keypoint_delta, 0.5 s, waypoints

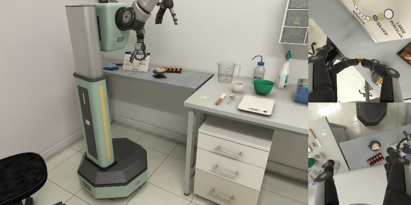R 84 122 1575, 1 100 0, -75 1 66, 126, tips 0 -75 145, 23 74 147, 0 74 147, -23 74 147. L -124 442 1826, -6 100 -2, 93 6 36, 4, tips 0 13 129, 23 -78 145, 0 -9 131, -23 -77 145. Base. Camera 1350, -1 41 91, 100 1 0

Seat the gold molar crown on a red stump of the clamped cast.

R502500499497502501497499501 L604495446498499495504500518t500492495i500500500m500512493r500500500 B500500500
